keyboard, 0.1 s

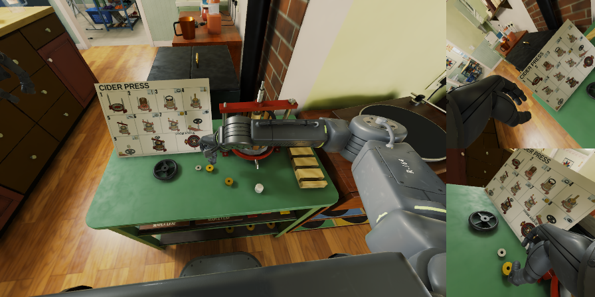R -57 455 322, -18 97 -14, -55 2 83, 20, tips 14 17 91, 14 62 92, 5 36 62, -8 34 55, -18 33 50. L -439 199 310, 0 100 0, -10 0 -99, 20, tips 12 -23 105, 20 -55 106, 5 -56 105, -8 -33 56, -18 -33 50. Base. Head -6 52. Camera 540, 0 78 62, 100 0 0

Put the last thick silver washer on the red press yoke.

R> a7 f12 w1 x1
